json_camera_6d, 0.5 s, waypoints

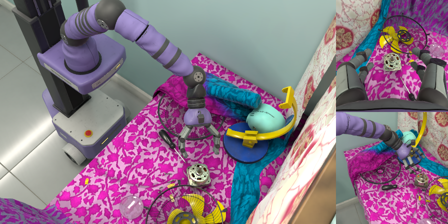R 108 133 1208, 9 99 12, -99 10 -8, 89, tips 18 -53 146, 18 53 147, -18 54 146, -18 -55 146. Camera 1255, 2 -54 -84
{"arm": {"position": [0.108, 0.133, 1.208], "rotation": [0.092, 0.113, -0.989, -0.992, 0.095, -0.082], "gripper": 0.089, "thumb": [0.018, -0.053, 0.146], "index": [0.018, 0.053, 0.147], "middle": [-0.018, 0.054, 0.146], "ring": [-0.018, -0.055, 0.146]}}

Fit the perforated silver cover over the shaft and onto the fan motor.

{"arm": {"position": [0.103, 0.083, 1.209], "rotation": [0.095, 0.103, -0.990, -0.992, 0.096, -0.085], "gripper": 0.090, "thumb": [0.018, -0.053, 0.147], "index": [0.018, 0.053, 0.147], "middle": [-0.018, 0.053, 0.146], "ring": [-0.018, -0.054, 0.146]}}
